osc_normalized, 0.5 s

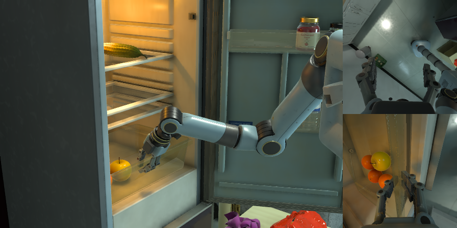R 553 -477 92, 38 -39 -84, -59 60 -55, 12. L 357 584 619, 0 0 -100, 0 -100 0, 104. Camera 595 880 700, -10 -95 -30, -99 10 0

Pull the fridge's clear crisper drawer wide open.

[-0.294, 0.297, 0.000, 0.000, 0.000, 0.000, 1.00, 0.000, 0.000, 0.000, 0.000, 0.000, 0.000, -1.00]
